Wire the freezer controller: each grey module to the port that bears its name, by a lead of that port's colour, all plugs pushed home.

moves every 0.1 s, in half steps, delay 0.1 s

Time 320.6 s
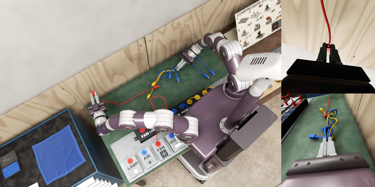C567 R522885453428542444439500579004e576803450 L392826389469500595405500469015e456775330

R511498503498500501500
hold
R502498499
hold
hold
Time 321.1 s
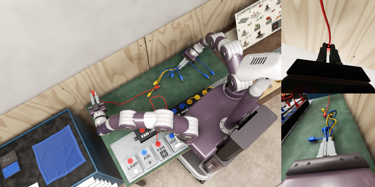C567 R524885455428541444438501579004e578804452 L392826389469500595405500469015e456775330

hold
hold
hold
hold
hold
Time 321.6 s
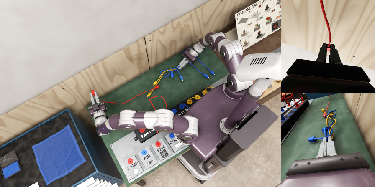C567 R524885455428541444438501579004e578804452 L392826389469500595405500469015e456775330

R502498499500500500526
hold
hold
hold
R506490503
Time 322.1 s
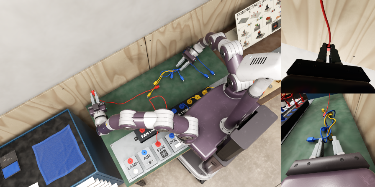C567 R524885455428541444438501579030e578804452 L392826389469500595405500469015e456775330

R515476510
R523458517 L504494500
R527442520 L510488501503502501500
R511434508497498504540 L528470505504506500500
R482432483496498505540 L551444511509512500500
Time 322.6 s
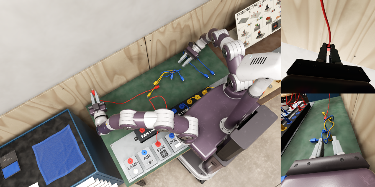C567 R529875458428541444439500579031e581797452 L394825390470499595405501470015e457775330

R455432463496498505540 L569422515512516501500
R440430453494496506524 L581408515516518500500
R436430448494496506500 L586402517519520501500
R438432447494498506500 L587402519519520501500
R435430447495498507500 L587400519517520502500
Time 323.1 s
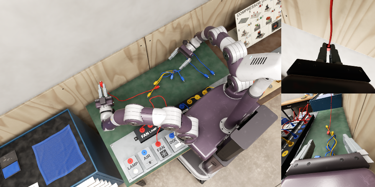C567 R515858448428535441437501577094e574783446 L412804394483487598401503483015e465761331

R438432447493498508500 L586402517517520502500
R435432447493498508500 L586400517517520502500
R435430447495498507500 L586400517517520502500
R437430446495500507500 L586402517517520502500
R437430446495500507500 L586402517520520503500
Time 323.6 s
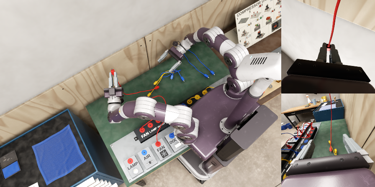C567 R498840434427529438436501576094e566771436 L434779399499473596400504500015e479745333

R437432446496500509500 L585400515520520503500
R438434449496500509500 L583404514518518504500
R447440456497500506500 L573416513515516503500
R464456467497500504500 L555440509510512501500
R479474482 L534452504505508502500
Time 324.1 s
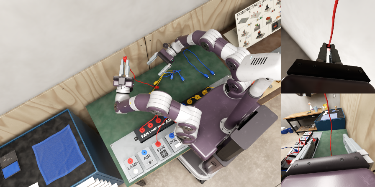C567 R482824422426523437436500576094e560762425 L454756403513459590401501515015e494735335

R492488493499500503500 L514450501
L504448500
L504450498
L504454498
L504456498
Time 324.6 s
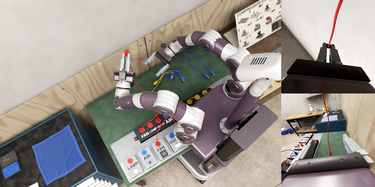C567 R480822420425521437436500576094e559761424 L457744403516458590402500517015e501730333

L502458499502500499500
L502460499
L504464498
L504466498e508486498
L504476498
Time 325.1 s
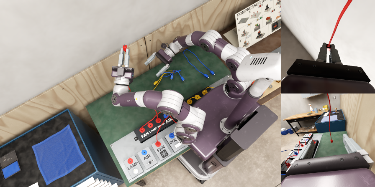C567 R480822420425521437436500576094e559761424 L457734403516458589402500517015e505728332

hold
L502498499
hold
hold
hold
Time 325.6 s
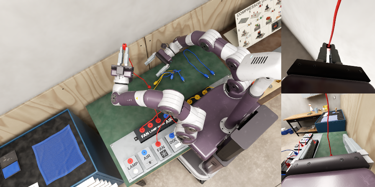C567 R480822420425521437436500576094e559760424 L457732403516458589401500517015e506726332

hold
hold
hold
hold
hold
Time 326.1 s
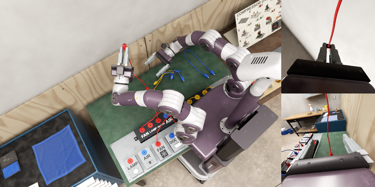C567 R480822420425521437436500576094e559760424 L457732403516458589401500517015e506726332

hold
hold
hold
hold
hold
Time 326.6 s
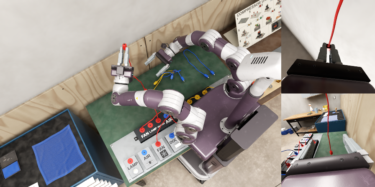C567 R480822420425521437436500576094e559760424 L457732403516458589401500517015e506726332

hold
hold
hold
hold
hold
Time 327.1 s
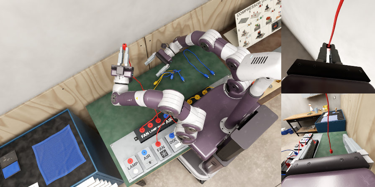C567 R480822420425521437436500576094e559760424 L457732403516458589401500517015e506726332

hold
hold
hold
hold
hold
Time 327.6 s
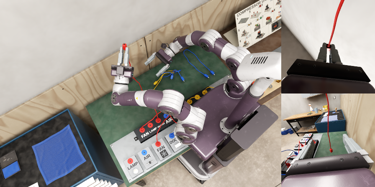C567 R480822420425521437436500576094e559760424 L457732403516458589401500517015e506726332

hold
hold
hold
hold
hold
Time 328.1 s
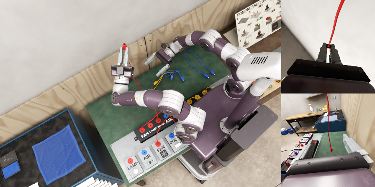C567 R480822420425521437436500576094e559760424 L457732403516458589401500517015e506726332

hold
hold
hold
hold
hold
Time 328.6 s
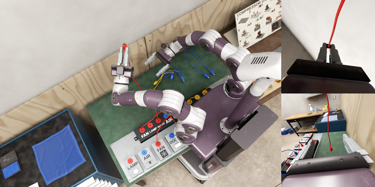C567 R480822420425521437436500576094e559760424 L457732403516458589401500517015e506726332

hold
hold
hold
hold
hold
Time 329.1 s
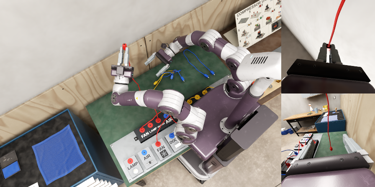C567 R480822420425521437436500576094e559760424 L457732403516458589401500517015e506726332

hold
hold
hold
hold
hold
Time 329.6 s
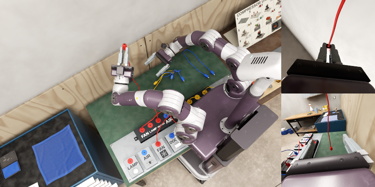C567 R480822420425521437436500576094e559760424 L457732403516458589401500517015e506726332

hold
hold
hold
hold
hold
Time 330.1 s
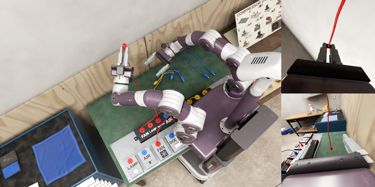C567 R480822420425521437436500576094e559760424 L457732403516458589401500517015e506726332

R493522490502500499500 L504500498
R482548480
R471576472503500496500
R464590467504502495500
R459596463504502495500
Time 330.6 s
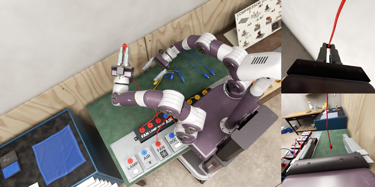C567 R474837415426524437435500576094e552770424 L457732403515458589401500517015e506726332

R455592458504502495500
R446576450
R438556445502502499460
R447538452502502499460
R463522465502502499460
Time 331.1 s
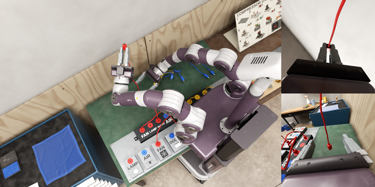C567 R460855403427527438435500576062e540785418 L457732403515458589401500517015e506726332

R483508484500500500485
hold
R503498501
hold
hold
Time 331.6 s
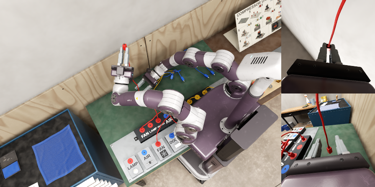C567 R457857401427527438435500576047e539787417 L457732403516458589401500517015e506726332

hold
hold
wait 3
R503496501
hold
hold
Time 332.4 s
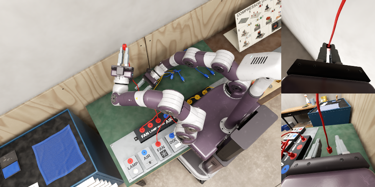C567 R457856401427527438435500576047e539787417 L457732403516458589401500517015e506726332

R503498501
hold
R502500499502500499490
R504510498510490493500
R504520495517480486500
R506534494526468477500
R505540497532462471500
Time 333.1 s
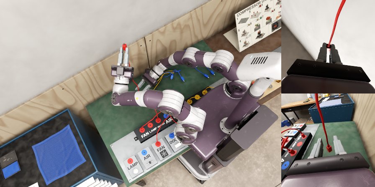C567 R457859400433535435430499572037e538787418 L457732403516458589401500517015e506726332

R504534500530468475500
R504520500521480484500
R504508500510490493500
hold
R504498500
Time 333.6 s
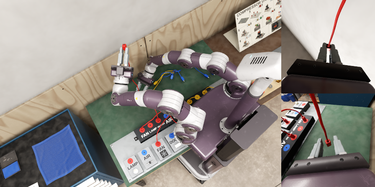C567 R458866400457559431415500553037e532789417 L456732403516458589401500517015e506726332

hold
hold
R503502496511500494500
R503506496518500491500
R503504496514500492500
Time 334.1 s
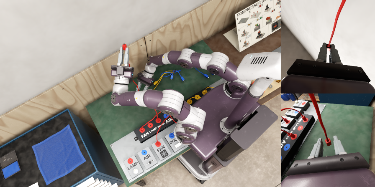C567 R458867400459563434415500553037e532787416 L457732403516458589401500517015e506726332

hold
hold
hold
hold
hold
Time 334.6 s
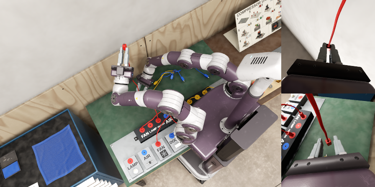C567 R458867400460567437415500553037e531786415 L457732403516458589401500517015e506726332

hold
hold
R502498499500500500464
hold
hold
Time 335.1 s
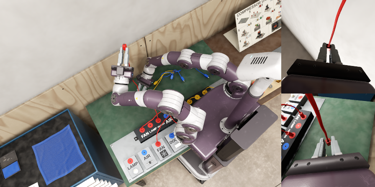C567 R458867400460567437415500553015e531786415 L457732403516458589401500517015e506726332

R504498500
hold
hold
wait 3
R504484498 L504498498
R506472494500498500500 L502502492501500497500
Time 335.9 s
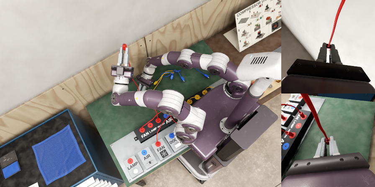C567 R458867400460567437415500553015e531786415 L457732403516458589401500517015e506726332

R512470480499492498500 L497516470500498484500
R519478464495486496500 L493534445502496470500
R522490456495480496500 L490548422501494456500
R525500454497478495500 L485560408502492449500
R522506461499478498500 L484566402504488444500
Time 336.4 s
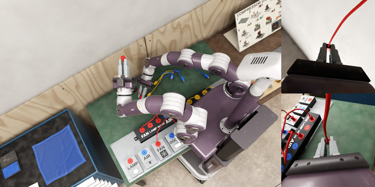C567 R462863392470566432410503543015e531782413 L454741390501455589404525513015e508727329

R517506468500480500500 L484570399505486443500
R514506475500484500500 L485570401509486441500
R514508479503484501500 L485570401512486441500
R510506481503484501500 L487572400514484442500
R508506482501486502500 L488572397518480440500
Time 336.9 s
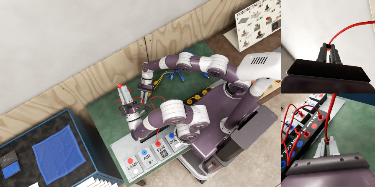C567 R465865385482567428404503527015e529785410 L449760363466458584428570506015e508728322

R508506485501488502500 L491572398522478440500
R509506484502486504500 L494572396525476441500
R509506484502484504500 L495574394528474442500
R507506483502484504500 L498576392529474444500
R508504485504486503500 L502578394531472444500
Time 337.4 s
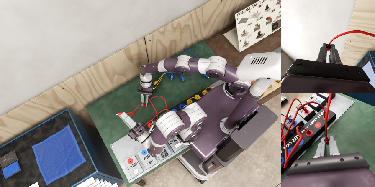C567 R467867380490568427401501514015e527788407 L446779336430470565472595514015e504732311

R508506485506484503500 L505578395532470446500
R508504485506482503500 L508580398533470448500
R509506484506482503500 L513584398535472447500
R509506484506484503500 L518588402537472451500
R507504483506482503500 L523594408540472451500
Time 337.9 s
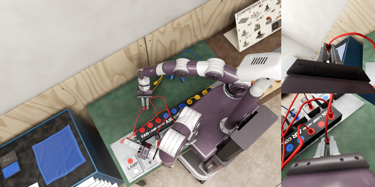C567 R468869376500572430400498498015e525790404 L448803306407495536513589544015e507738291

R508504482504480503500 L527602420544472451500
R508506482504482503500 L527608431550476453500
R508504485501484502500 L523618449551478452500
R508500485496486502500 L519624467552482449500
R506498486490492499500 L516628487549488448500
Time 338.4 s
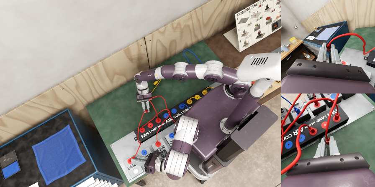C567 R470870371509573432402496482015e523794400 L454833290405524522531550581015e508751274

R505492488485496497500 L512628501546492446500
R507488487478500494500 L505630509540492444500
R506482486476502490500 L501620511533490448500
R508486485479504491500 L501592511525490462500
R508488485486502494500 L504560507514492476500
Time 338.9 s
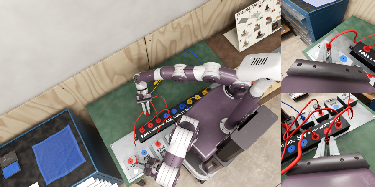C567 R470868368514561422402499482015e522799401 L454863291420552528537507593015e499763267

L504526503505494488500
R505496497 L504506500
L503498501500500500500
hold
hold
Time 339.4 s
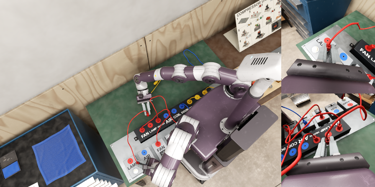C567 R471867366514558419402500482015e522800402 L454868292423557528534500594015e495767267

hold
hold
hold
hold
hold
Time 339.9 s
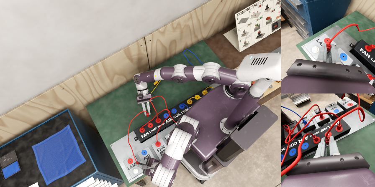C567 R471867366514558420402500482015e522800402 L454868292423557528534500594015e495767266

hold
L501498502
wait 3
R506502478503500501500 L483502507499500498500
R512508455507500501500 L462506514498500496500
R514514442510500501500 L450508518497500495500
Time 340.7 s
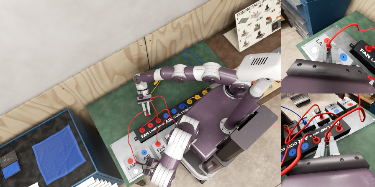C567 R471867364514558420402499483015e522799401 L453869292423557528534500594015e493767268

R513516443510500501500 L452508517497500495500
R511514458 L465510515
R509512475503500501500 L480510509499500498500
R506512490 L493510504
R505512497 L501510502
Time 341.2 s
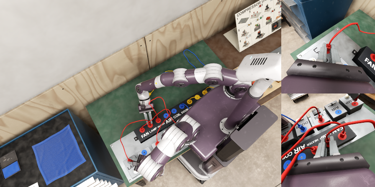C567 R474871352514563424402500482015e523795393 L442872296425561527534500594015e481768275

R504512500 L503512501
R502510499 L503510501
R502510499 L503510501
R502510499 L500512500
hold
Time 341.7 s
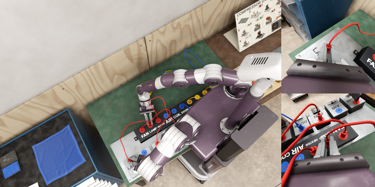C567 R474874352513563424402499482015e522798392 L441874296424560527534500594015e480771275

R502508499
hold
hold
hold
R504512498 L500510500
R504516495 L498516501
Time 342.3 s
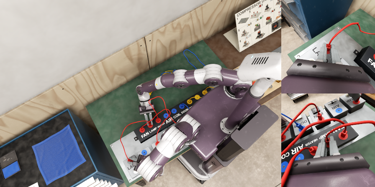C567 R474874352513563423402500482015e522798392 L441875296425560528534500594015e480772275

R503520494 L495518503
R504518491 L495518503
R503518494 L496518502
R503520496 L498518501
hold
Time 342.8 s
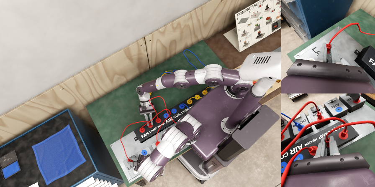C567 R474875352513564424402499483015e522799392 L441876296424559527534500594015e479774274

R504520495 L496518502
hold
hold
R501508497 L500508504
R499498498 L503500505
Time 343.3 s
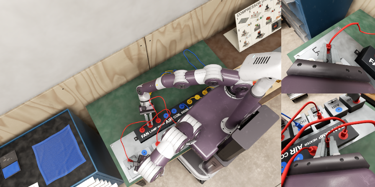C567 R474875352513563423402499483015e522800392 L441876296424558528534500594015e480774274

R499496498 L505498504
hold
R500496500 L505498504
hold
hold
